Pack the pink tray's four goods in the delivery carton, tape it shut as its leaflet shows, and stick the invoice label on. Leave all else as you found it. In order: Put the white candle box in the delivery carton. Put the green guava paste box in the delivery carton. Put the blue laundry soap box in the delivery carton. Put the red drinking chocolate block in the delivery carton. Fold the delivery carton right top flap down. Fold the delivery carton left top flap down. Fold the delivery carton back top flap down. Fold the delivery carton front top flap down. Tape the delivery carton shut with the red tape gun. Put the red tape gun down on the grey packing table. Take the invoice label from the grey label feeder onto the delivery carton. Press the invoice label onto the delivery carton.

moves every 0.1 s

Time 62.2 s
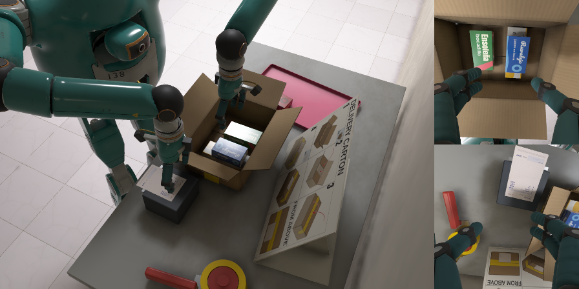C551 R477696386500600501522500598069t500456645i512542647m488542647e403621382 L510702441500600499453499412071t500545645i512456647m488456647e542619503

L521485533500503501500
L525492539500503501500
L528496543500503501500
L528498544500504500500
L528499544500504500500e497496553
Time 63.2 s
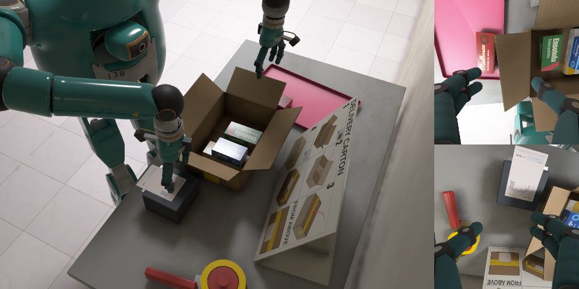C551 R477696386500600500522500598069t500456645i512542647m488542647e403621382 L541698487499600498441498419071t500545645i512456647m488456647e540617558

L525503539500503500500
L522510533500503500500
L518518526500502500500
L512529517500501500500
L508539509
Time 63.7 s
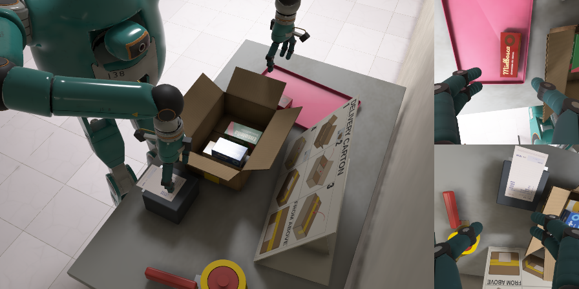C551 R477696386500600500522500598069t500456645i512542647m488542647e403621382 L551708502499600497438497422071t500545645i512456647m488456646e534618570

L503547503
L500547499
L499530498
hold
hold
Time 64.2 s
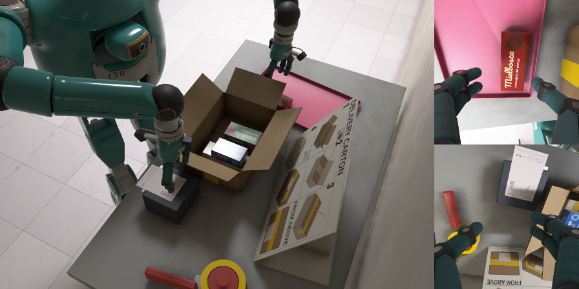C551 R477696386500600500522500598069t500456645i512542647m488542647e403621382 L551724502498600497438497422071t500545645i512456647m488456646e539623564

hold
L500500500
hold
L500502499t500500501i500501500m500501500
L498517494500499500500t500499500e508503487
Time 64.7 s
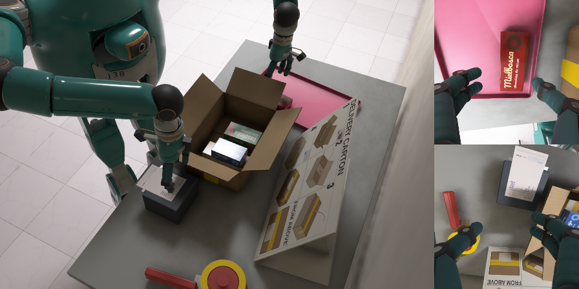C551 R477696386500600500522500598069t500456645i512542647m488542647e403621382 L551725501499600497438497422071t500545646i512456647m488456646e539623564

L497534489e514511474
L498534491e512513478
L499527497e508511485
L500522499
L500523501
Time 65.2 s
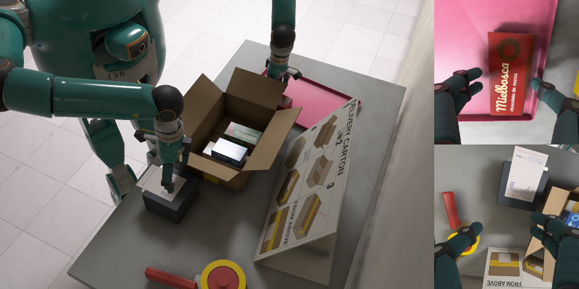C551 R477697386500600501522499598069t500456645i512542647m488542647e404622382 L550741498498600497438497421070t500544645i512457647m488457647e545629553

L501512500
hold
L500501500
L500500500
Lt500496500i500503500m500503500
Lt500488500i500512500m500512500
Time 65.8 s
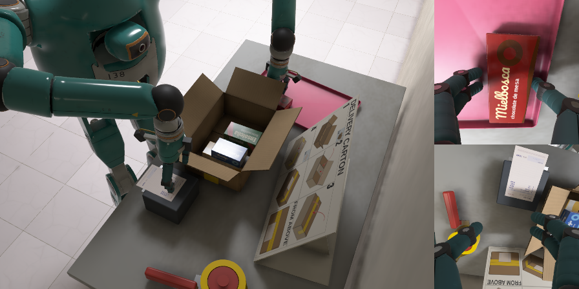C551 R477696386500600500522500598069t500456645i512542647m488542647e403621382 L550743498499600497438497421067t500542645i512458647m488458647e545630552

Lt500488500m500512500
Lt500497500i500502500m500502500
Lt500497499i500501499m500501499
Lt500486497i500509498m500509498
Lt500474492i500519495m500519496
Lt500473491i500520495m500520495
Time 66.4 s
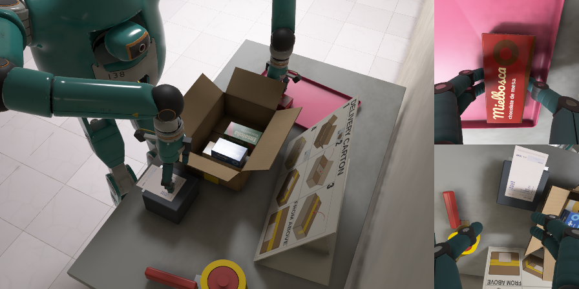C551 R477696386500600500522500598069t500456645i512542647m488542647e403621382 L550743498499600497438497421051t500534645i512465646m488466646e545630552

L500499500t500470490i500525494m500525494
L500494500
L499486500499499500500
L499475500
L500465501
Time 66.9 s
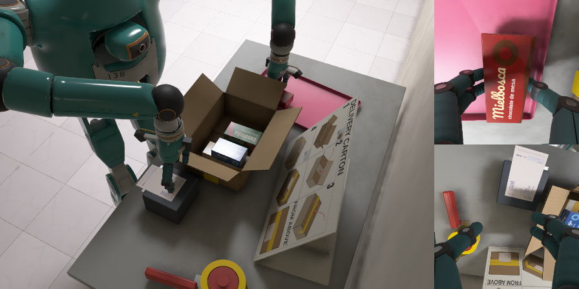C551 R477696386500600500522500598069t500456645i512542647m488542647e403621382 L550738498499600496439496421049t500533645i512466646m488466646e544628556

L500457503500500501500
L501451504
L502448505
L502448505
L499453500
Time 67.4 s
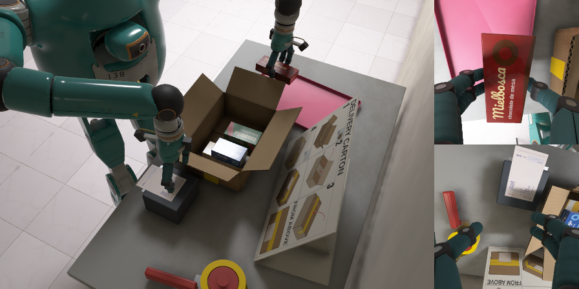C551 R477696386500600500522500598069t500456645i512542647m488542647e403621382 L551711501499600496439496421049t500533645i512466646m488466646e536620569

L494461494
L488472484500499500500t500472491i500524494m500524494
L483482475500496500500
L477492466501495501500
L472498459501495500500e520496461
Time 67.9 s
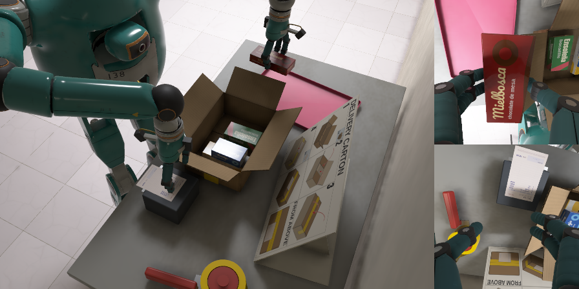C551 R477696386500600500522500598069t500456645i512542647m488542647e403621382 L543698490498600496443496418049t500533645i512466646m488466646e537618565

L471501456500495500500e518495456
L470500456499495500500
L470503458500496500500
L471499457500496499500
L470501457500495500500
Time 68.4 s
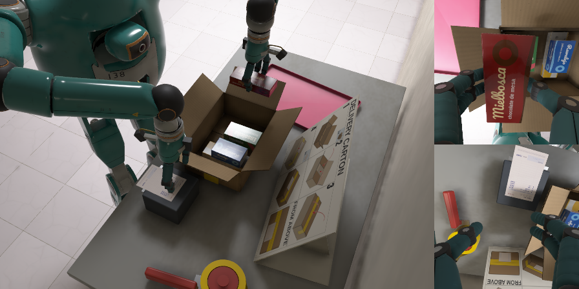C551 R477696386500600500522500598069t500456645i512542647m488542647e403621382 L527698467499600497450497413049t500533645i512466646m488466646e545617538

L472502459499495500500e502499450
L482501473e499498467
hold
hold
hold
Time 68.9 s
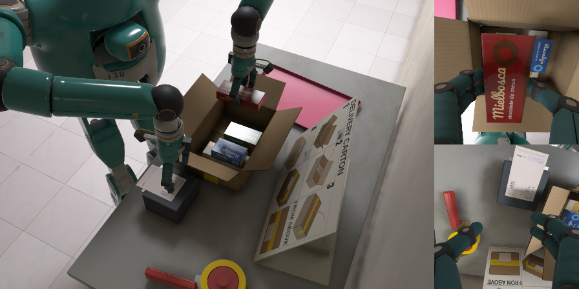C551 R477696386500600500522500598069t500456645i512542647m488542647e403621382 L518699455499600496454496411049t500533645i512466646m488466646e546617524

hold
hold
L500521500
L500544500
L501552500
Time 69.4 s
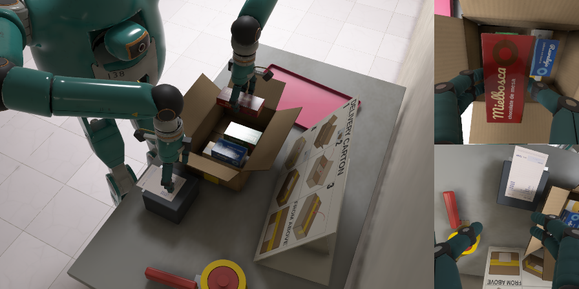C551 R477696386500600500522500598069t500456645i512542647m488542647e403621382 L518709455499600496454496411049t500533645i512466646m488466646e547621522

L501548500e503523485
L500542500e501520486
L499536500e501519488
L500526500
L500520501
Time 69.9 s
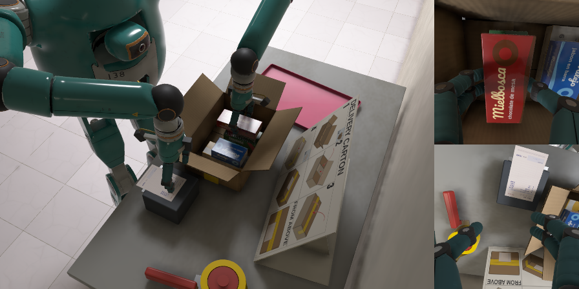C551 R477696386500600500522500598069t500456645i512542647m488542647e403621382 L518731455498600496454496411049t500533645i512466646m488466646e548633515

L501509499
hold
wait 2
Lt500485497i500512498m500512498
Lt500499500i500501500m500501500
L501498499t500501500i500499500m500499500
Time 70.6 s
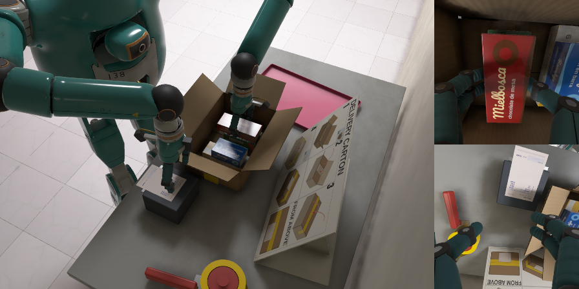C551 R477696386500600500522500598069t500456645i512542647m488542647e403621382 L518734455499600496454495411051t500534645i512465646m488466646e548634514

L501494499t500502500i500497500m500497500
L500478500t500503500i500496500m500496500
L499462501t500508500i500492500m500492500
L499454501t500512500i500491500m500491500
L499453500t500509500e497474513
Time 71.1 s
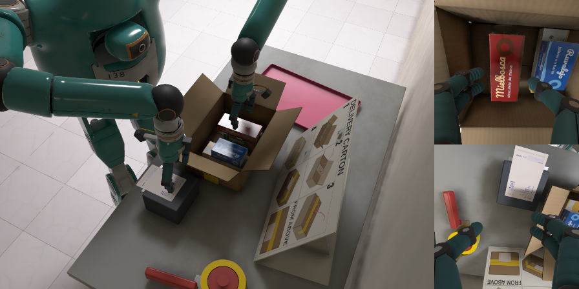C551 R477696386500600500522500598069t500456645i512542647m488542647e403621382 L519719455499600495454495411066t500542645i512458647m488458646e548627519

L500453500e496475513
L500457500e496478512
L500473500
hold
hold
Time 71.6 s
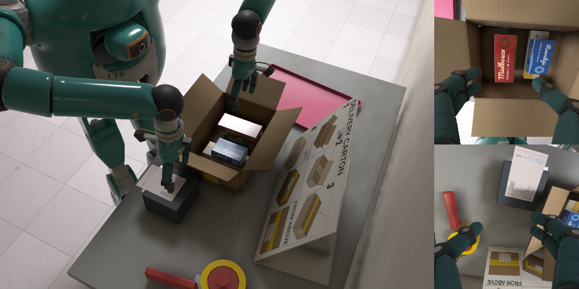C551 R477696386500600501522500598069t500456645i512542647m488542647e403621382 L519702455499600496454496411075t500546645i512454646m488455646e546618523

hold
B500499501
B499499508
L499500500 B499497522
B498495538
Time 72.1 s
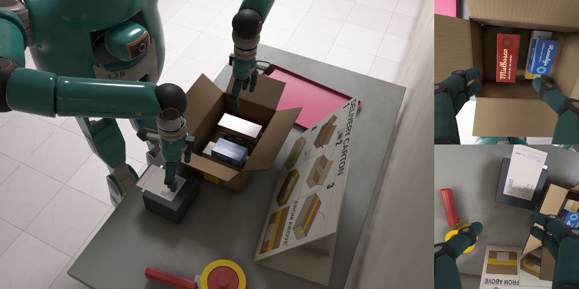C551 R480696387500600500519500598069t500456645i512542647m488542647e406621381 L519702458499600496457496410075t500546645i512454646m488455646e545618527

B497494552
B497493562
B497492568
B497491570
B497491569
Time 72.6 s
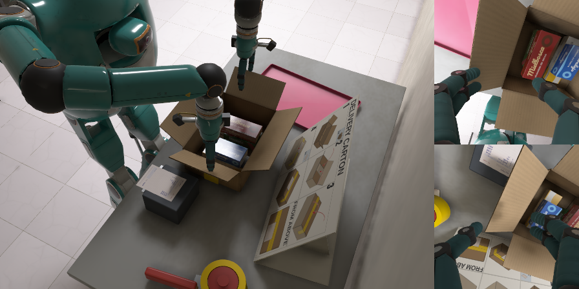C551 R500696404500600500495500600069t500456645i512542647m488542647e430621381 L522702481500600495479495402075t500546645i512454646m488455646e530618554

B497492562
B497494553
B498496541
B498497527
hold
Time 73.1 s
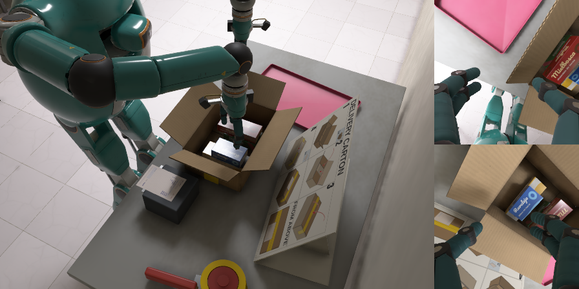C551 R512696419500600500477500597069t500456645i512542647m488542647e447621384 L520702499501600495497495400075t500546645i512454646m488455646e515618573

hold
hold
hold
hold
hold
hold
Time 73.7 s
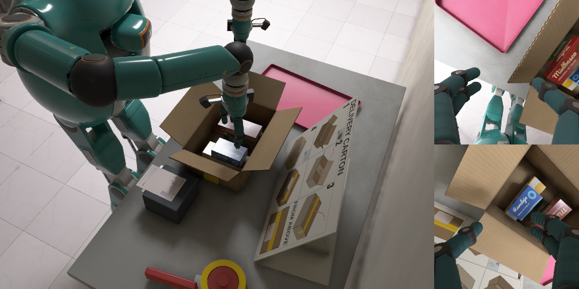C551 R512696419500600500477500597069t500456645i512542647m488542647e447621384 L520702499501600496497496400075t500546645i512454646m488455646e515618573

Le501509503
Le503519505
Le503521506
Le502521505
Le501521505
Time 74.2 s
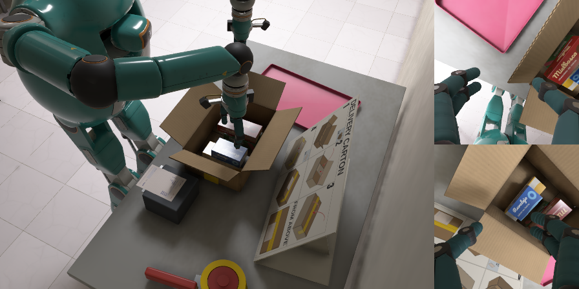C551 R512696419500600500477500597069t500456645i512542647m488542647e447621384 L520702499501600495497495400075t500546645i512454646m488455646e516626575

Le502522504
Le502524503
Le501523502
L500499500500501499500e500523501
Le501521500
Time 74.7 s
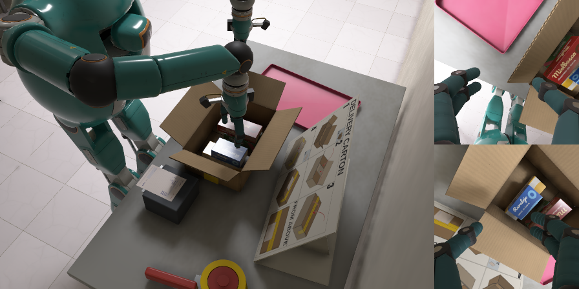C551 R512696419500600500477500597069t500456645i512542647m488542647e447621384 L520702499501600495497495400075t500546645i512454646m488455646e516639577

hold
hold
hold
L500500500
hold
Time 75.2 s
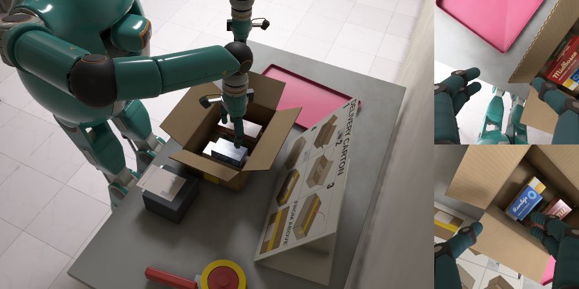C551 R512696419500600500477500597069t500456645i512542647m488542647e447621384 L520702499501600495497495400075t500546645i512454646m488455646e517641577

R491501497501503500500 L503500497499501501500t500506500i500494500m500494500
R470504490504509499500 L510498490498505501500t500515500i500486500m500485500
R451506484507514498500 L515496483496509501500t500522500i500481500m500481500
R445506482508516497500e446495464 L517496480495510502500t500521501i500478500m500478500
R448507484507515498500 L517497481495510502500t500514501
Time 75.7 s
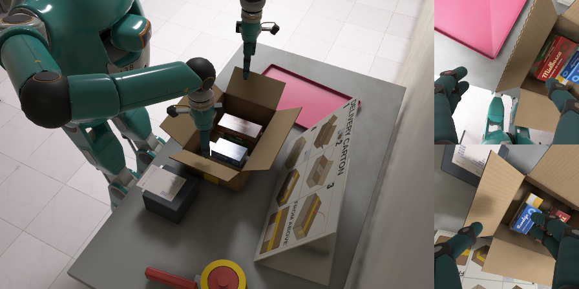C551 R492698413505599509498491600069t500456645i512542647m488542647e430620371 L526700492497599489484489402120t500569646i512432647m488432647e518642574

R451510486507515498500 L518497482495510501500i500490500m500490500
R460517489506513499500 L518497483495510501500t500505499
R477525494 L518495482495510501500t500503499
R493529501 L518496481495510501500t500502499
R505523511501500500500 L518497482495510502500
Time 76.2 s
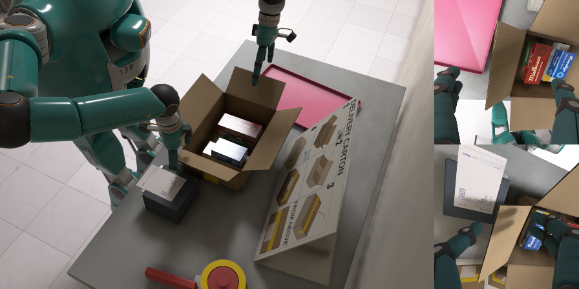C551 R478710410508599515512484598069t500456645i512542647m488542647e414624363 L536699482492598481466480408126t500575645i512426647m488426647e520645566

R510510518 L517499483495510502500
R512493524e523495510 L514504485496509501500
R515482529 L510513488497507500500
R517481533t500500501 L505525492498503500500
R518486535t500501501 L501529493
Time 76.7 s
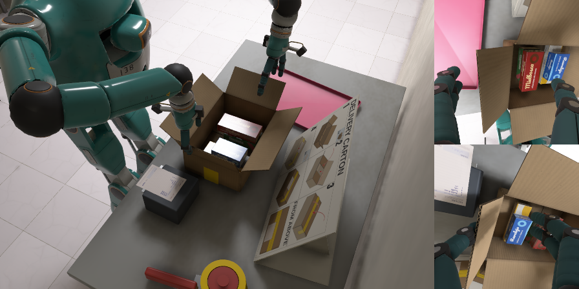C551 R486705425508598516512483598071t500454645i512542647m488542647e426623368 L541706475487597477456474414126t500575645i512426647m488426647e522650559

R519493536t500502501 L495517487
R518500534 L490501479
R515514530t500504500e530507520 L488490475501500499500
R512525523e525512517 L486485473502500499500
R508531515500500500500t500504500 L484486469502500499500
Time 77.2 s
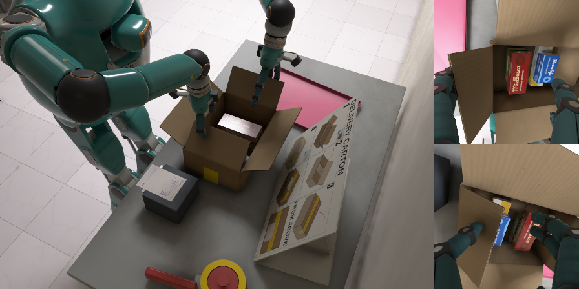C551 R494711441508599515512484598069t500456645i512542647m488542647e442625378 L535704463489597479456476413126t500575645i512423646m488423646e523650550

R504530508 L483491466503500498500i500503501m500503501
R501518502 L483497465504500498500i500504501
L484501466505500497500i500504501m500504501
Rt500499500 L484507468506500496500i500504501m500504501
L486514471506500496500
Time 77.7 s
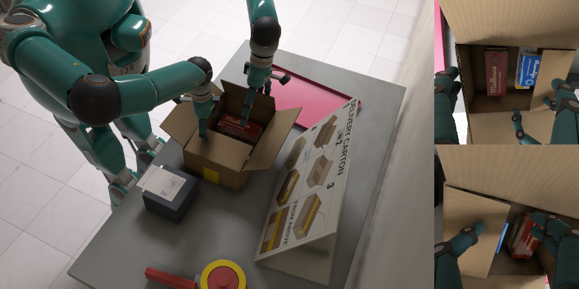C551 R495717443508599515512484598067t500458645i512542647m488542647e446630380 L526705446494599489455488412126t500576645i512425646m488425646e522648529

Rt500498500 L489523477506500497500
L492528483506500497500i500503502m500504502
Rt500497500 L495528490504500497500
L498526495503500498500
L500525498503500499500
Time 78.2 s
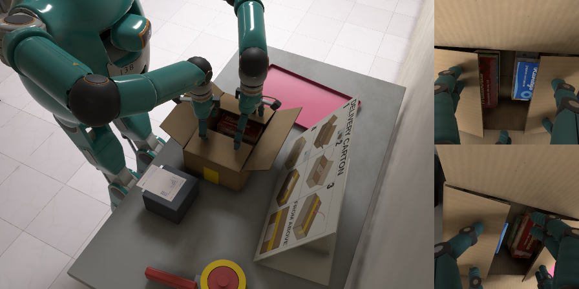C551 R495717443508598515512484598068t500458645i512542647m488542647e446630380 L522718439499600499455499411126t500575645i512428648m488429648e517652515

Rt500496501 L500520499m500500501
Rt500498501 L501512500m500499500
R500500499t500500501 L501506501500500500500i500499499m500498499
Rt500501500 L501504501m500498499
Lm500497499
Rt500501499 L501503501i500498499m500497499
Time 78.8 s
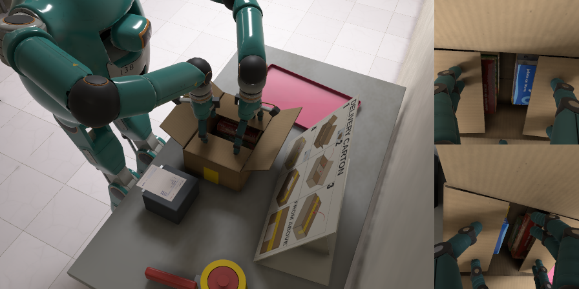C551 R494717442508598516512484598070t500456646i512542647m488542647e445630380 L522721439499600500455500411126t500574646i512427647m488428647e516654513

Lm500497499
R501500499 Lm500497499
Lt500502500i500498500m500497499
Lm500496499
hold
Lt500502499m500497499
R500499499500499500500 Lm500499499
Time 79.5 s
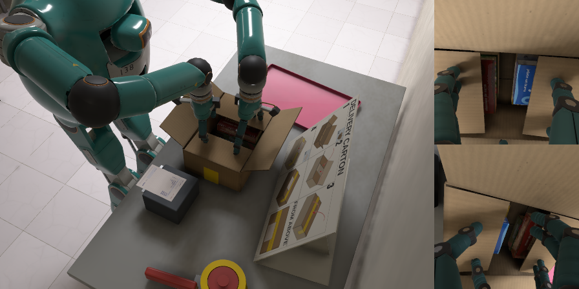C551 R495717442508598516512484598069t500456645i512542647m488542647e445630379 L522721439499600500455500411126t500575646i512426647m488424647e516654513

R500488496497490500500
R500474491494479500500 Li500499499m500500499
R495469490493474500500 Lt500502498
R487474492493473500500 L501503501500500500500m500501499
R474483495494472501500e490483496 Lm500501500
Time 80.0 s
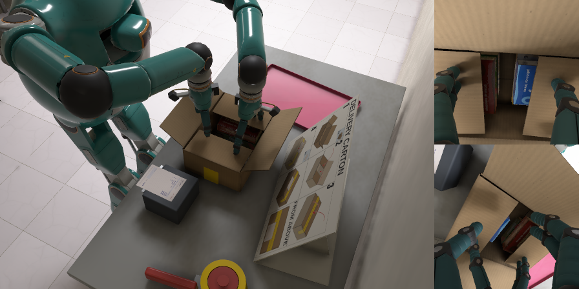C551 R492705438504600508477493597069t500456645i512542647m488542647e443623379 L522721439500600500455500411126t500575645i512426646m488425646e516654513

R462490498495472501500e486485493
R456494499496472501500e484489491 Lt500501500m500501501
R456497500496473501500e486492492
R463504500496478501500 Li500500501m500502501
R472512500497483501500 Lt500501500i500501500m500502501
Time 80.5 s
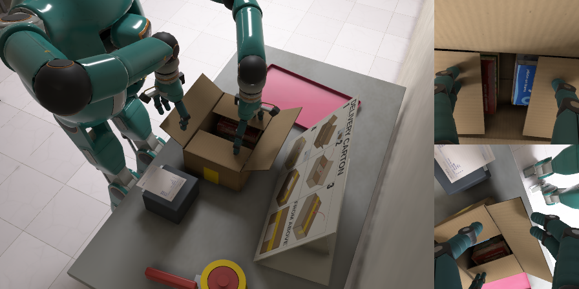C551 R470703438501600501433500574069t500456645i512542647m488542647e436617375 L522721439500600500454500411126t500576645i512425646m488425646e516654513

R484524499499489501500
R496532498 Lt500501501m500502502
R511519494 Lm500502501
R523498488 Lt500500501m500503501
R530485485
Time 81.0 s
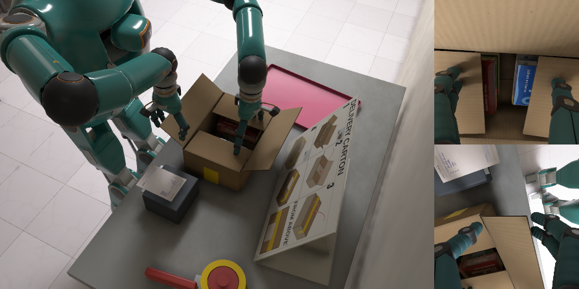C551 R471711435500600500426500567069t500456645i512542647m488543647e437623374 L523721439500600500455500411126t500576646i512426646m488426647e516654513

R531483484e499489502 Lt500500499i500500501
R533487483
R535493482 Li500500501
R536501482m500495500 Lt500500499
R535509483m500493500
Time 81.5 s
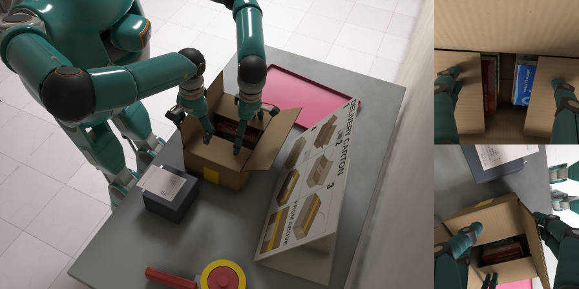C551 R488706426500600500426500567072t500456645i512543647m488548646e438622375 L522721439500600500455500411126t500576645i512426647m488426646e516654513

R530518485m500492500 Lm500502501
R525525487m500492500
R517528491m500492500e511516506 Lt500499500
R511529494e509514506
R505521497m500491501 Lt500499501
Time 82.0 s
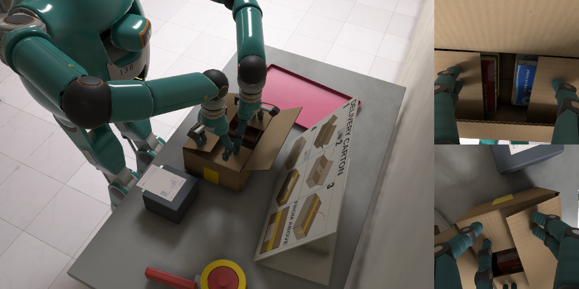C551 R500717420499600501426499567071t500456645i512543647m488545646e444630378 L522721439500600500455500411126t500576644i512426647m488426647e516654513

Li500500499m500502501
hold
Lt500499501
Li500501500
Rt500507500i500493500m500491500 L502494502500504500500t500492500i500508500m500508500
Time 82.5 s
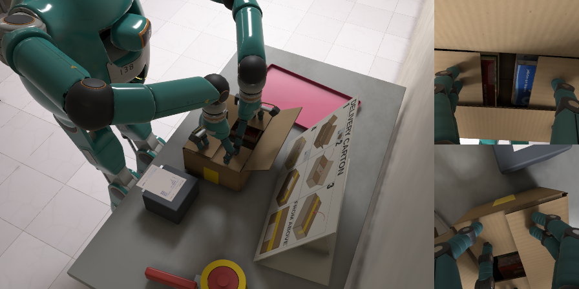C551 R500719420500600501426500567069t500456645i512544647m488541647e444631378 L522721439500600500454500411126t500575645i512426646m488426647e516654513

Rt500512500i500488500m500488500 L504473505500514500500t500488500i500514501m500512500
Ri500488500m500489500 L508459507500522500500t500488500i500513500m500511500
R500503499t500505500i500496500m500495500 L514462506498526500500t500490500i500505500m500509500
R498501499499502500500t500515497i500488498m500487498 L520475505497527501500t500494500i500504500m500504500
R495495499499505500500t500524492i500481495m500479495 L526486504496526501500t500501500m500503500
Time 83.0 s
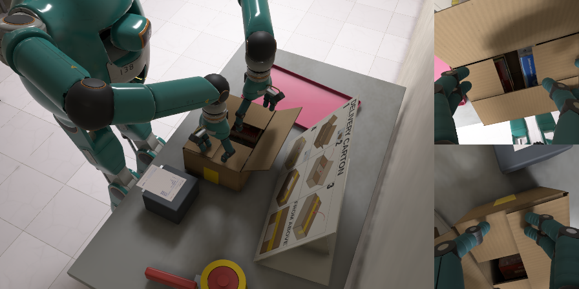C551 R500719420500600500426500568047t500469645i512533646m488533647e444631378 L528706441500600497424498435103t500560646i512439647m488440647e519646518

R491485498500508500500t500522493i500482496m500480495 L530491502494526500500t500501500i500503500
R486474497500514500500t500491502i500504501m500505501 L531493501494527500500t500499500
R483467495500518500500m500514504 L532494502494528500500t500492501i500507501m500506501
R482468491500518500500i500512503m500518504 L532494502493528500500t500499500i500501500m500501500
R484474484500518501500m500511502e479481490 L529499502494525501500t500495500i500504500m500504500
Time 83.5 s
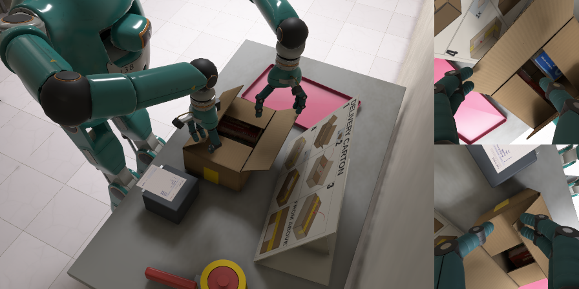C551 R493705417501600500446500584042t500471645i512528646m488530647e435622373 L545701442495599487402493481095t500557646i512445647m488444647e519644519

R488483472500516501500m500502500e477487489 L524507501495520502500t500502499i500497499m500498499
R490493461500515501500m500498499e474495486 L516517500497514504500
R492499451500515500500m500496499e472500485 L506525501498507507500i500497500
R493503447500514500500e474504487 L494525502500502507500
R493504447500514500500e476504489 L481506503
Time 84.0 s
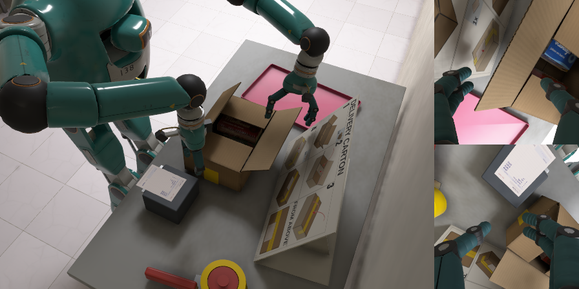C551 R487700395500600500473500596045t500469645i512530646m488531646e421619366 L551711443482597484402483503099t500559646i512442647m488443647e517650513

R493506449500514500500 L471488503
R493511451500514501500 L465486503
R495513451500514500500 L464486500499500501500
R495518450499513500500 L462489497496499501500
R494521450499513500500e495510496 L459493495493497500500m500504501
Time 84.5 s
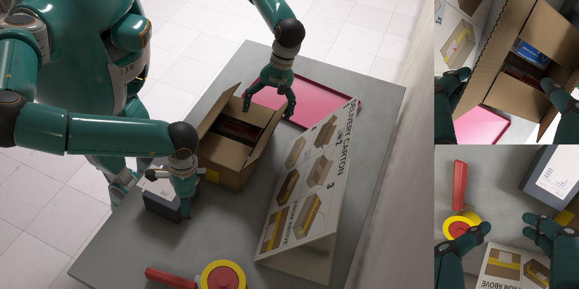C551 R484707367500600500499500600045t500469645i512530646m488531646e412624362 L533703443483597481401483502102t500559646i512442647m488438645e521649526

R494522453500513500500e498511497 L459496493491497501500m500506502
R494523453500513500500e500514498 L461498491489497502500
R495525452499513500500 L462501488487495504500m500508502
R495523456499512500500 L463506486486494504500m500510502
R495518466500509500500 L464512486484494500500m500511502
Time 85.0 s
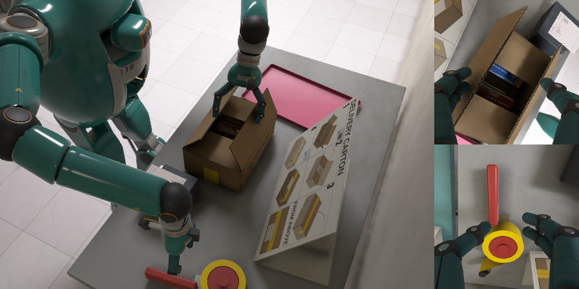C551 R480719341499600500523500597045t500469645i512530646m488531646e414632361 L513703437483590459402480498102t500559645i512442647m488436646e522655536

R497510478500506499500 L469517486483495495500m500512502
R498505490 L474525485484495490500m500513502
R500502498 L482531484485496486500m500514502
R501500500499500500500 L494533482486497483500m500515502
L502532484489498485500
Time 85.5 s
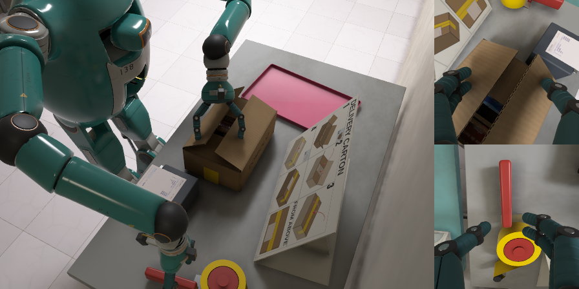C551 R480722336500600500529500596045t500469645i512530646m488531646e415635361 L502713428506575434400501493101t500560645i512442647m488441646e518670540

L503527491494499493500m500512501
L502523497
L502517499
Lt500498501m500507502
hold
